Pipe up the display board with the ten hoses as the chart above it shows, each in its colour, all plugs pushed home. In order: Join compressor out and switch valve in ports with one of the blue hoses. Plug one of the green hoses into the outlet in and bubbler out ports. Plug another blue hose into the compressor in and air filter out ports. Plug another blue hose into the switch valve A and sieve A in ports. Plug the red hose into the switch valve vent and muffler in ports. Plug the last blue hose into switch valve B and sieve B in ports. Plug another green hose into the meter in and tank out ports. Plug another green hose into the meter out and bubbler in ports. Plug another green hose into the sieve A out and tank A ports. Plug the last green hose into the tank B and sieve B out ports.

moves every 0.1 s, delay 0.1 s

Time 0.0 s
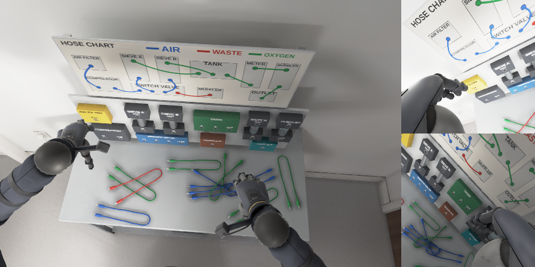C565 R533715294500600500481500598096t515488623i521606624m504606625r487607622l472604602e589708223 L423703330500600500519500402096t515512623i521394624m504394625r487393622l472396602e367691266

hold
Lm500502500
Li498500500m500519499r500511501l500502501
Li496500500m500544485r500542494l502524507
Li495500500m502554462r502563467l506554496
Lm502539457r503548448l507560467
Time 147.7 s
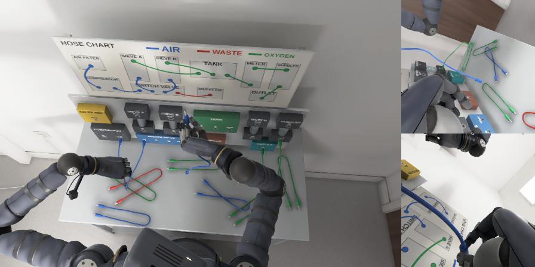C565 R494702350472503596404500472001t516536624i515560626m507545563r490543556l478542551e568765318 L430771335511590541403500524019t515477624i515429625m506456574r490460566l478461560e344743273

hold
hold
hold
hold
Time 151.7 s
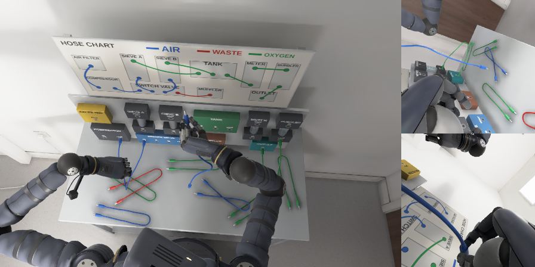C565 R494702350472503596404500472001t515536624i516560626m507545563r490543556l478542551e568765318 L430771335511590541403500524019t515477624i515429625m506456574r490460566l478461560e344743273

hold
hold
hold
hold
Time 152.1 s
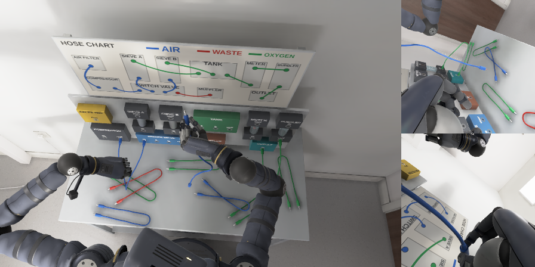C565 R494702350472503596404500472001t514536624i516560626m507545563r490543556l478542551e568765318 L430771335511590541403500524019t515477624i515429625m506456574r490460566l478461560e344743273

hold
hold
hold
hold
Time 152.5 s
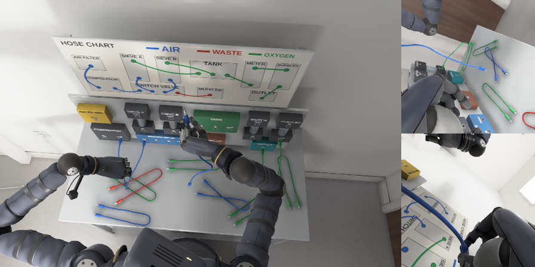C565 R494702350472503596404500472001t514536624i516560626m507545563r490543556l478542551e568765318 L430771335511590541403500524019t515477624i515429625m506456574r490460566l478461560e344743273

hold
hold
hold
hold
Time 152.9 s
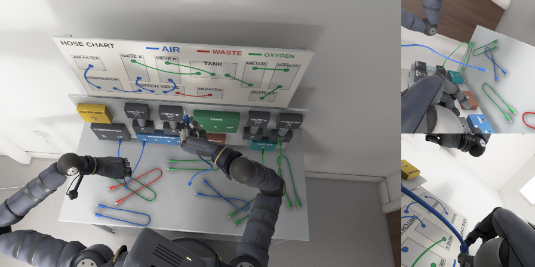C565 R494702350472503596404500472001t514536624i516560626m507545563r490543556l478542551e568765318 L430771335511590541403500524019t515477624i515429625m506456574r490460566l478461560e344743273

hold
hold
hold
hold
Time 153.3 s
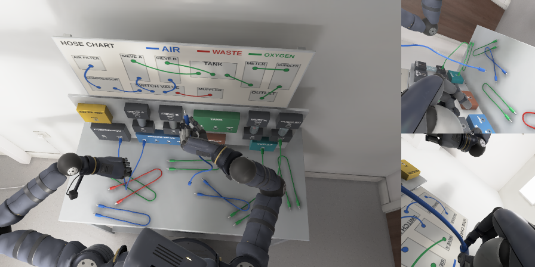C565 R494702350472503596404500472001t514536624i516560626m507545563r490543556l478542551e568765318 L430771335511590541403500524019t515477624i515429625m506456574r490460566l478461560e344743273

hold
hold
hold
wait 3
L507504501497498501500t500502500i500499500
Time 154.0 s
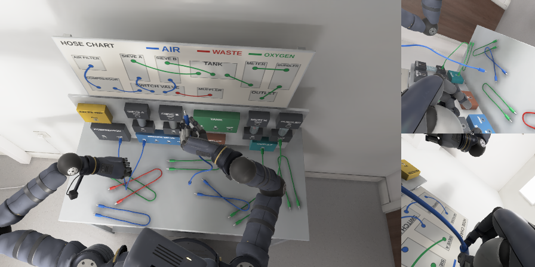C565 R494702350472503596404500472001t514536624i516560626m507545563r490543556l478542551e568765318 L430771335511590541403500524019t515477624i515429625m506456574r490460566l478461560e344743273

L515509503493496503500
L527516507488494504500
L538522510483491505500
Rt502515495 L547529512478488506500
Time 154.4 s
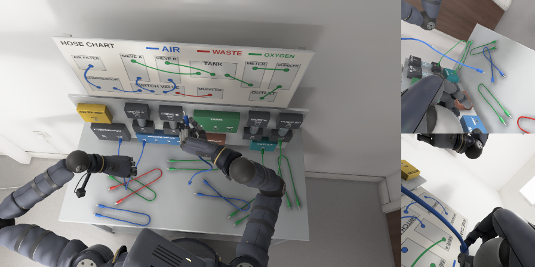C565 R494702350472503596404501472001t514536624i516560626m507545563r490543556l478542551e568765318 L438777336504596529402499517021t515479624i515428625m506456574r490460566l478461560e350740289

L553533513474486506500e544491564
L556535513473485505500e550495560
L555536513473484504500
L554537513473484502500
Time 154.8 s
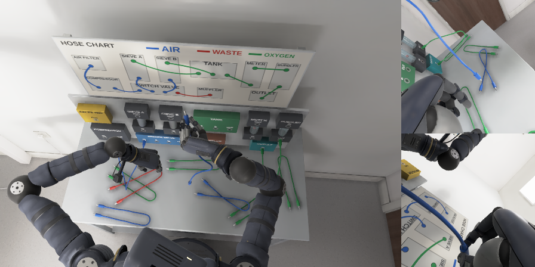C565 R494702351472503596404500472001t515536624i516559626m507545563r490543556l478542551e568765318 L457789340494600496400495501022t515479624i515428625m506456574r490460566l478461560e365737310

L552537512473484500500
L547535509476485499500e544526526
L541531504480486498500e536523518
L531524496486490498500
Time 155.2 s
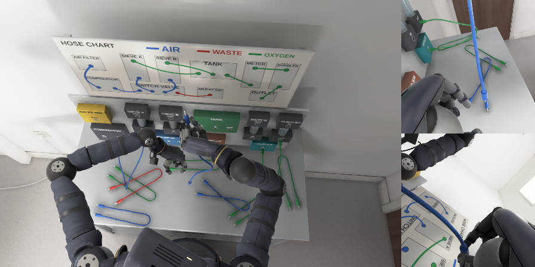C565 R494702351472503596404500472001t515536624i516559626m507545563r490543556l478542551e568765318 L482806344499588453403488479022t515479624i515428625m506456574r490460566l478461560e391749328

L521518489491493498500
L512512485
L506508484499499499500
L503504488
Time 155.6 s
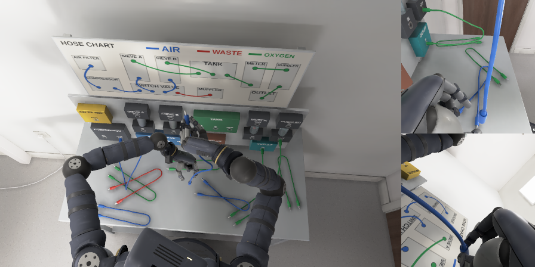C565 R494702350472503596404500472001t515536624i516559626m507545563r490543556l478542551e568765318 L491813339505582443405487473022t515479624i515428625m506456574r490460566l478461560e394754329

L502502492
L501501496
hold
hold
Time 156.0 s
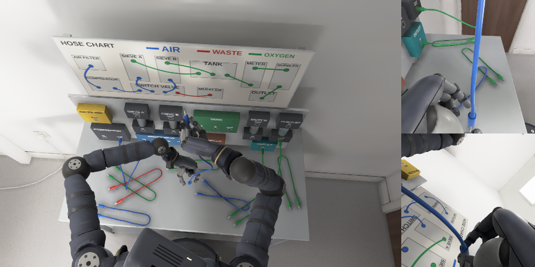C565 R494702350472503596404500472001t515536624i516559626m507545563r490543556l478542551e568765318 L492814336506582443405487473022t515479624i515428625m506456574r490460566l478461560e394754329

L500500500
hold
Lt500496500i499504500
Lt500495500i499505500
L501501500i500505500
Lt500496500i500506500
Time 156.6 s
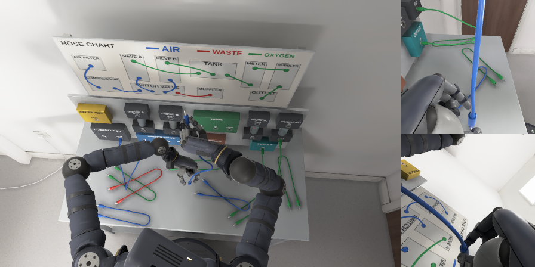C565 R494702350472503596404500472001t515536624i516559626m507545563r490543556l478542551e568765318 L492814336506582443405487473016t515475624i515432626m506456574r490460566l478461560e394754329

L500500500i500506500
Lt500497501i500506500
Lt500497500i501506500
Rt503515495 Lt500496500i501506500
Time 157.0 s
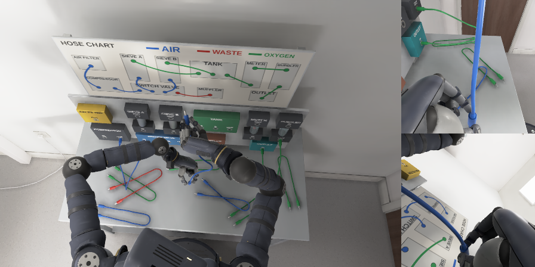C565 R494702350472503596404500472001t515536624i516559626m507545563r490543556l478542551e568765318 L492814336506582443405487473009t515471625i515439626m506456574r490460566l478461560e394754329

Lt500495500i501506500
Lt500495500i501506500
Lt501494498i501507497
Lt502483494i503519492m500500497r500500498l501500498
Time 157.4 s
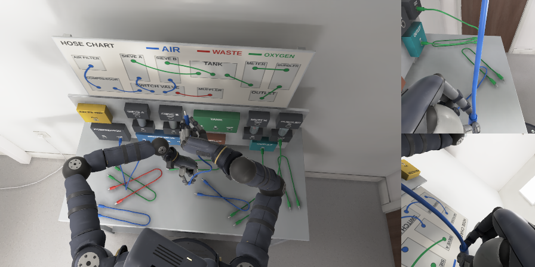C565 R494702350472503596404500472001t516536624i516559626m507545563r490543556l478542551e568765318 L492814336506582443405487473004t515468625i516443627m506456574r490460566l478461560e394754329

Lt503472488i505527485r500500497l501500497
Lt504470487i506529485m501500497r500500497
Lt504469487i506530485m501500497r500500497l501500497
Lm500500497r500500497
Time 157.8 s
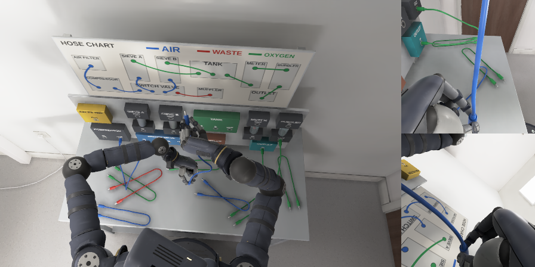C565 R494702350472503596404500472001t516536624i516559626m507545563r490543556l478542551e568765318 L492814336506582443405487473002t515467624i516445625m506456571r490460563l479461557e394754329

Lt504470487i506530484m500500497r500500497l500500498
Lm500500497r500499497l500500498
hold
Lm500500497r500499498l500499498
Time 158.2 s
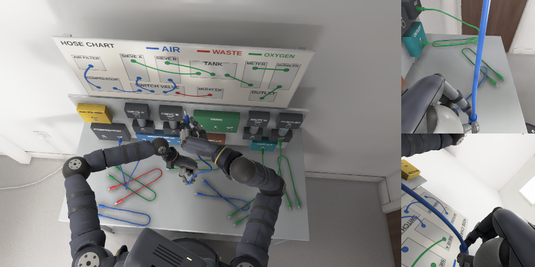C565 R494702350472503596404500472001t516536624i516559626m507545563r490543556l478542551e568765318 L492814336506582443405487473002t514467624i516445626m506456567r490460560l479461554e394754329

hold
Lm500500497r500499498l500499498
R499501501
R495506502
R489513504499500500500 L498499500501500499500t505470486m500499499r499499499l500499499
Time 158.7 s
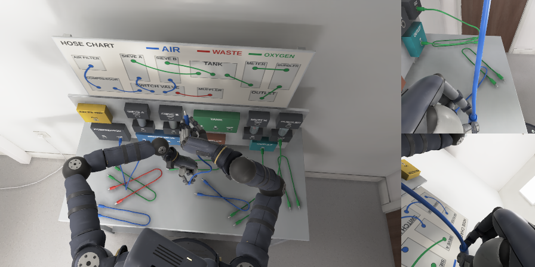C565 R494702351472503596404500472001t516536624i516559626m507545563r490543556l478542551e568765318 L492814336506582443405487473002t514467624i516445626m507456563r490458557l478459551e394754329

R481522507498500500500 L492497502504501496500
R474531509497500499500 L482493505508503493500
R467539511497499499500 L468488509513505488500e462502481
R463542512496499499500 L457485513517505484500e451507471
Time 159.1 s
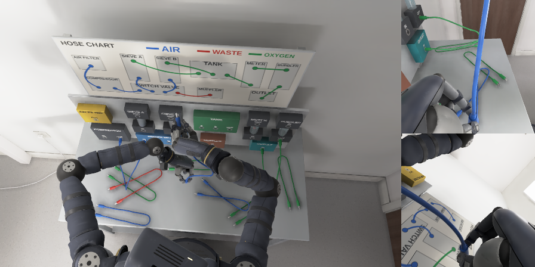C565 R483716355472507596404500472001t516536624i516559626m507545563r490543556l478542551e563774317 L485812338512587453403501476002t514467624i516445626m507455562r490458556l478458551e384755324

R462544513496499499500 L448488515521503481500e444512460
R462544513496499499500e487521495 L443495515523500482500e444515452
R463545513496499499500e490516495 L443506516524494486500e450514447
R464544513496499499500t502517494i503481493e494510497 L446517516524489491500e458512447
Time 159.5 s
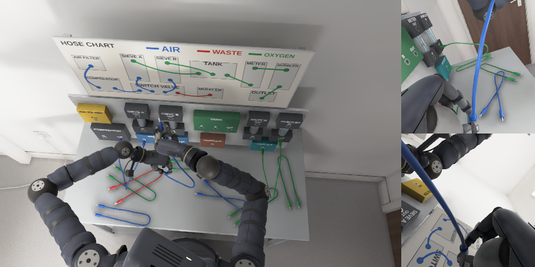C565 R467735361471513595404500470001t516536624i516559626m507545563r490543556l478542551e556784315 L462810346535592484407532481002t514467624i516445626m507455562r490458556l478458551e361760304

R465544513496499499500t502520492i504478491e497503499 L449526516525485496500e466508450
R465545513496499499500t503523491i505475490e494502500 L450529517525483500500e474504455
R464545514496499499500t503526489i504472487 L450524519526483504500
R464545514496498499500t504529487i505469485 L449517522526485508500
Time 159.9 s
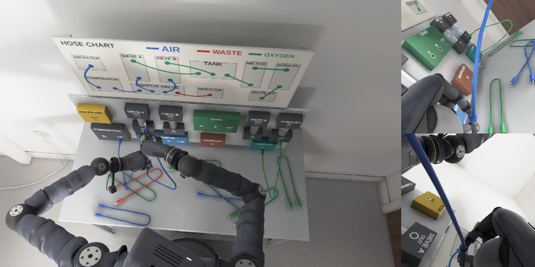C565 R451755366470519593405500469000t515537624i516559626m507545563r490543556l478542551e552787315 L440820356534590528413541473002t514467624i516445626m507455562r490458556l478458551e349762284

R464544513496498499500t504531486i506468484 L448510524526489512500t506470487r500499500
R465542513497499499500i506468484 L447507525524493515500
R469537512497499499500 L446506523521498516500
R475531509497499499500t504530486 L445508520518503516500
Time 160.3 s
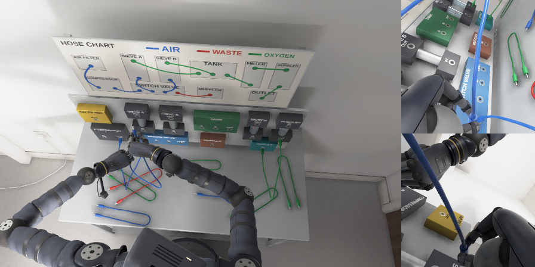C565 R437771371469524592405500468000t515537624i516559626m507545563r490543556l478542551e543791313 L419823366515580558409534476002t515467624i516445626m507455562r490457556l478458551e346762276

R483522507 L442510518515508517500
R489514504499500500500t503526489i505471487 L442510516513511518500e499504494
R495507502t503518493i504479492m500500499 L448509514511512517500e501506499
Rt502514495i502483494 L456507512510512514500e503513499
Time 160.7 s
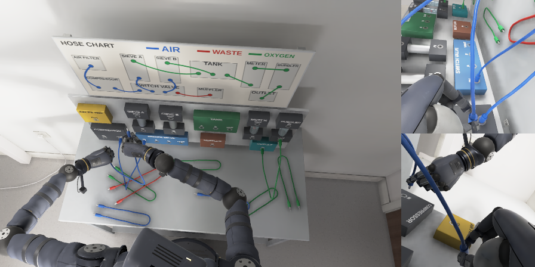C565 R430780374469527591405500467000t515537624i516559626m507545563r490543556l478542551e537793312 L394827374504568573401514493002t515467624i516445626m507455562r490457556l478458551e345765270

L468507507507509510500e503513497
L480505504504505506500e503511499
Rt503515495i503483494 L491502502502502503500
hold
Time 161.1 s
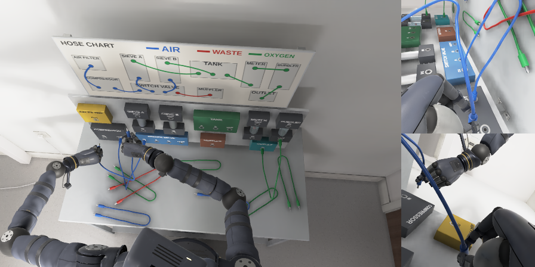C565 R430780374468527591405500467001t516536624i515560626m507545562r490543556l478542551e536793312 L381829377505562578400501505002t515467624i516445626m507455562r490457556l478458551e347771269

hold
hold
hold
hold
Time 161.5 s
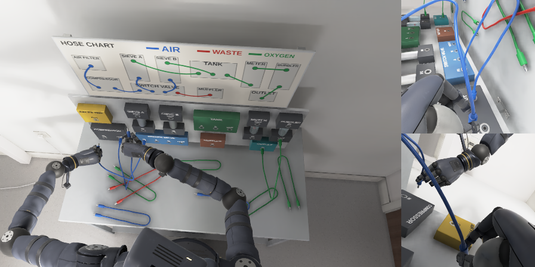C565 R430780374468527591405500467001t517536624i515559626m507545562r490543556l478542551e536793312 L381829377504562579400501505002t515467624i516445626m507455562r490457556l478458551e347771269

hold
Rt500515495m500500501
hold
hold
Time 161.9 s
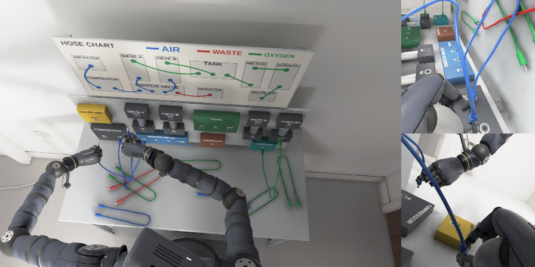C565 R430780374468527591405500467001t516536624i515560626m507545563r490543556l478542551e536793312 L381829377504562579400501505002t516467624i516445626m507455562r490457556l478458551e347770269

hold
hold
hold
hold
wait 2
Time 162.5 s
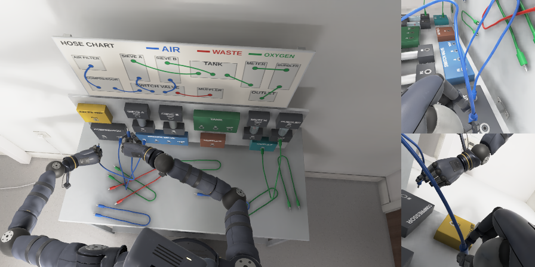C565 R430780374468527591405500467001t516536624i515560626m507545563r490543556l478542551e536793312 L381829377504562579400501505002t516467624i516445626m507455562r490457556l478458551e347770269

hold
hold
hold
hold
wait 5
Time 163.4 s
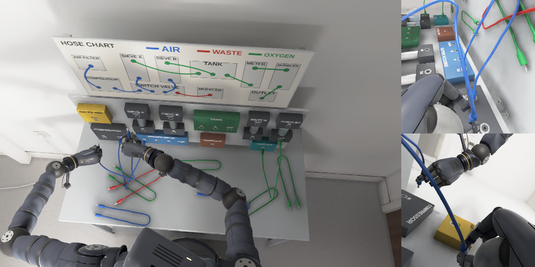C565 R430780374468527591405500467001t516536624i515559626m507545563r490543556l478542551e536793312 L381829377504562579400501505002t516467624i516445626m507455562r490457556l478458551e347770269

Rt499515495
hold
hold
hold
hold
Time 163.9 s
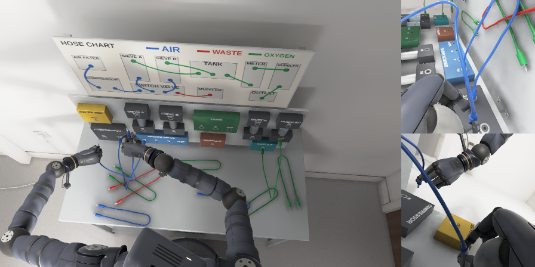C565 R430780374468527591405500467001t514536624i515560626m507545563r490543556l478542551e536793312 L381829377504562579400501505002t516467624i516445626m507455562r490457556l478458551e347770269

hold
hold
hold
hold
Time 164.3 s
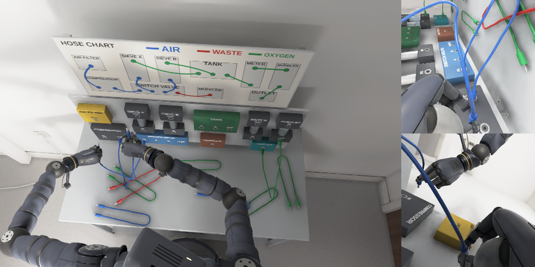C565 R430780374468527591405500467001t514536624i515559626m507545563r490543556l478542551e536793312 L381829377504562579400501505002t516467624i516445626m507455562r490457556l478458551e347770269

hold
Rt502515495
hold
hold
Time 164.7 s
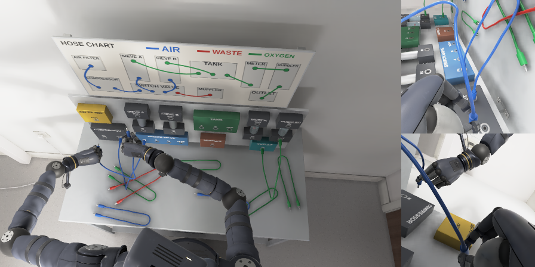C565 R430780374468527591405500467001t514536624i515559626m507545563r490543556l478542551e536793312 L381829377504562579400501505002t516467624i516445626m507455562r490457556l478458551e347770269

hold
Lt503470487
L500501500
L500504503500502500500
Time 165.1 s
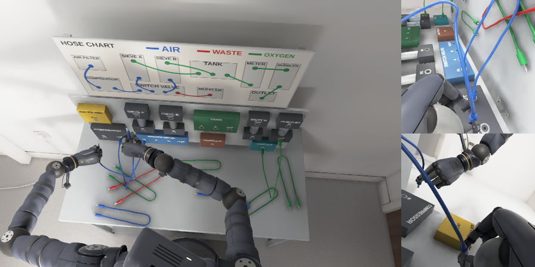C565 R430780374468527591405500467001t514536624i515559626m507545563r490543556l478542551e536793312 L381829377504562579400501505002t516467624i516445626m507455562r490457556l478458551e347771269

L501509507500504500500
L503514512501505500500
L504517515501506500500
L503515515500505500500
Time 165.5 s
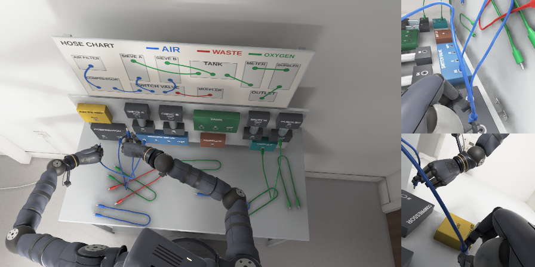C565 R430780374469527591405500467001t514536624i515559626m507545563r490543556l478542551e536793312 L382834381509561579401501511002t516467624i516445626m507455562r490457556l478458551e351779275

L502511514500503501500
L502506510
L502502507
L500500505
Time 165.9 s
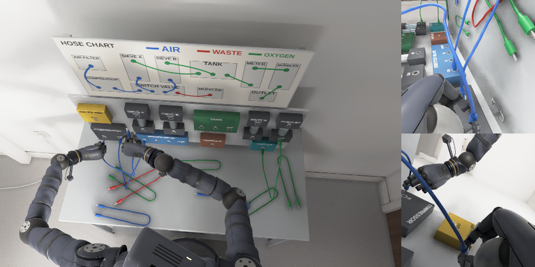C565 R430780374469527591405500467001t514536624i515559626m507545563r490543556l478542551e536793312 L383838386512561578401500515002t516467624i516445626m507455562r490457556l478458551e355783280

Rt503515495 L500500504
hold
hold
hold
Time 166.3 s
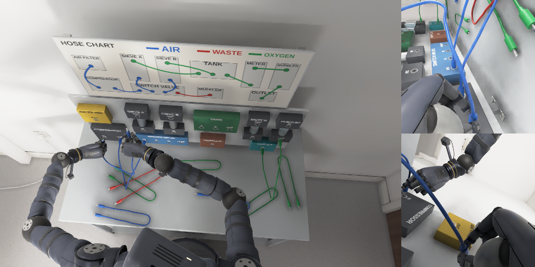C565 R430780374468527591405500467001t515536624i515559626m507545563r490543556l478542551e536793312 L383838388512561578401500515002t516467624i516445626m507455562r490457556l478458551e356783281

hold
hold
hold
hold
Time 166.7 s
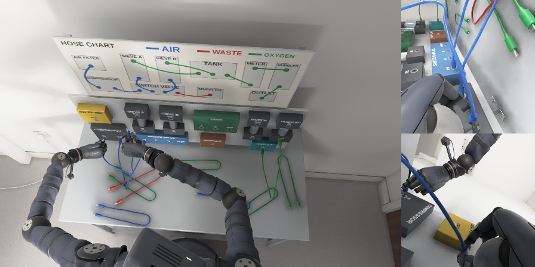C565 R430780374468527591405500467001t515536624i515559626m507545563r490543556l478542551e536793312 L383838388512561578401500515002t516467624i516445626m507455562r490457556l478458551e356783281

hold
hold
hold
hold
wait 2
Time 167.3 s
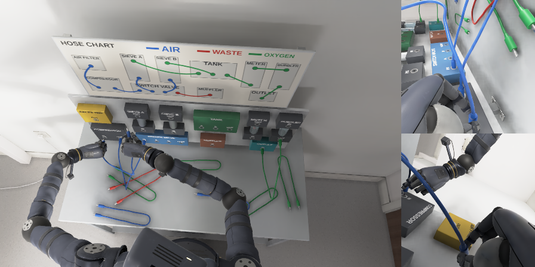C565 R430780374468527591405500467001t515536624i515559626m507545563r490543556l478542551e536793312 L383838388512561578401500515002t516467624i516445626m507455562r490457556l478458551e356783281

hold
hold
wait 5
Lt503471488i506531483
hold
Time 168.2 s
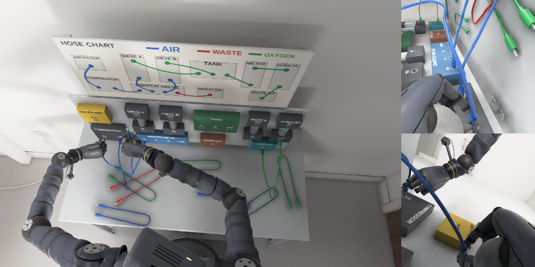C565 R430780374468527591405500467001t516536624i515559626m507545563r490543556l478542551e536793312 L383838388512561578401500515002t516467624i516445626m507455562r490457556l478458551e356783281

hold
L501500501
L501500502
L501500503
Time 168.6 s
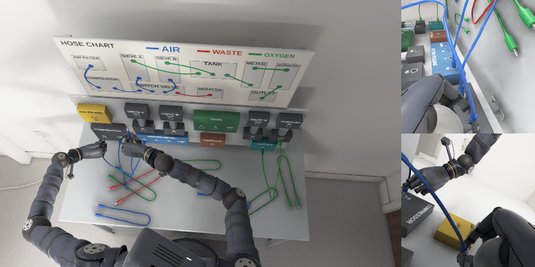C565 R430780374468527591405500467001t516536624i515559626m507545563r490543556l478542551e536793312 L383838388512561578401500515002t515467624i516445626m507455562r490457556l478458551e356783281

L501499503
L500499504
L500500504
hold
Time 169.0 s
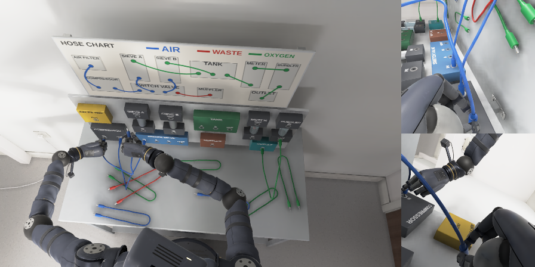C565 R430780374468527591405500467001t516536624i515559626m507545563r490543556l478542551e536793312 L383838390512561578401500515002t515467624i516445626m507455562r490457556l478458551e357784283

hold
Rt500515494
hold
hold
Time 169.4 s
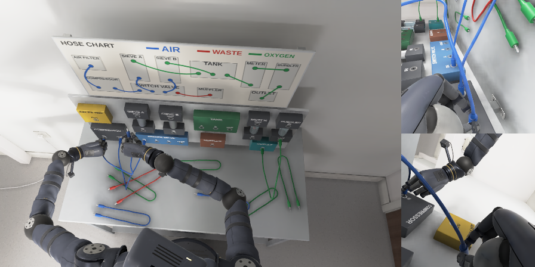C565 R430780374468527591405500467001t515536624i515560626m507545563r490543556l478542551e536793312 L383838390512561578401500515002t515467624i516445626m507455562r490457556l478458551e357784283

hold
hold
hold
hold
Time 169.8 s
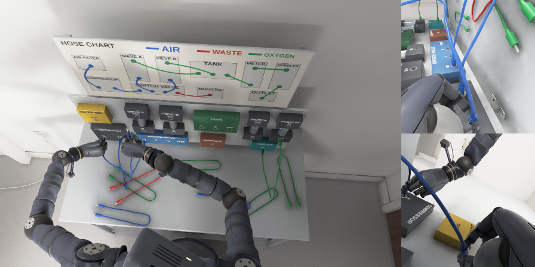C565 R430780374468527591405500467001t515536624i515560626m507545563r490543556l478542551e536793312 L383838390512561578401500515002t515467624i516445626m507455562r490457556l478458551e357784283

hold
hold
hold
hold
hold
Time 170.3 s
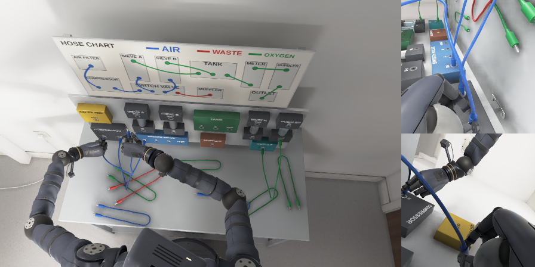C565 R430780374468527591405500467001t515537624i515560626m507545563r490543556l478542551e536793312 L383838390512561578401500515002t515467624i516445626m507455562r490457556l478458551e357784283

hold
hold
hold
hold
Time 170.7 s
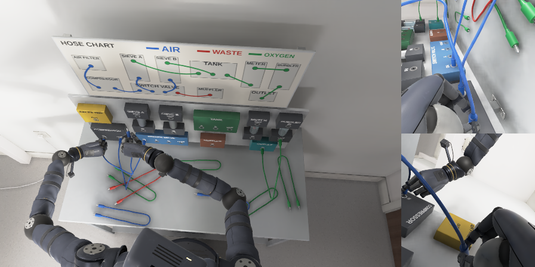C565 R430780374468527591405500467001t515537624i515560626m507545563r490543556l478542551e536793312 L383838390512561578401500515002t515467624i516445626m507455562r490457556l478458551e357784283

hold
L501500500502499499500
L502500500503497499500
L501501504
L500501508
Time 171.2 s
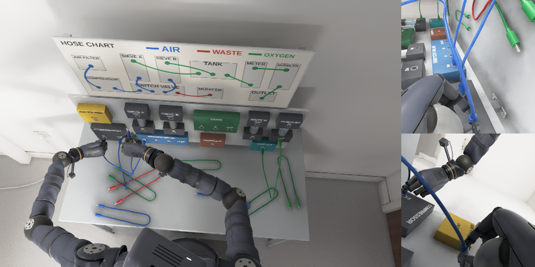C565 R430780374468527591405500467001t515537624i515560626m507545563r490543556l478542551e536793312 L384838390510559580401501512002t516467624i516445626m507455562r490457556l478458551e357785282

L500500510
L500500510
L499500511501499501500
L499500513
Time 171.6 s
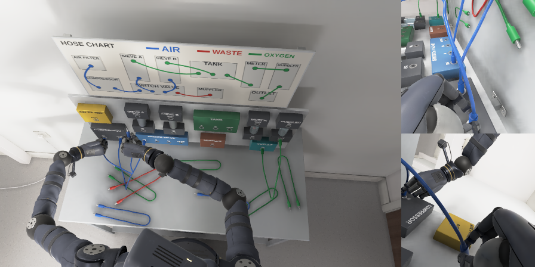C565 R430780373468527591405500467001t515537624i515560626m507545563r490543556l478542551e536793312 L384838392510559580401501512002t516467624i517445626m507455562r490457556l478458551e358785284

L499500514501499500500
L499500515
hold
hold
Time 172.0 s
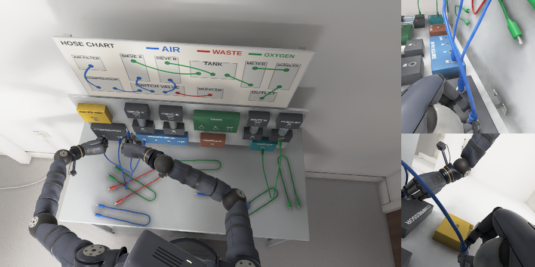C565 R430780373468526591405500467001t515537624i515560626m507545563r490543556l478542551e536793312 L384838393510559580401501512002t517467624i517445626m507455562r490457556l478458551e359786286

L499500505
L500500500500500500500
L501500499
L501500499t503470487i506530484
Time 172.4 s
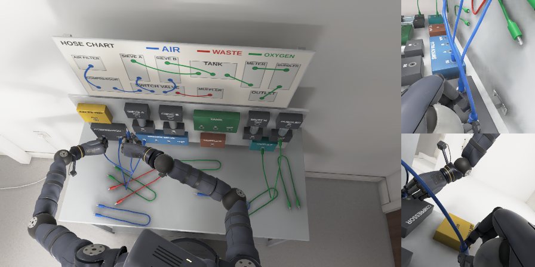C565 R430780374468527591405500467001t515537624i515560626m507545563r490543556l478542551e536793312 L384838393510559580401501512002t517467624i517445626m507455562r490457556l478458551e358786285

hold
L500500500
Rt502515496
R500500500
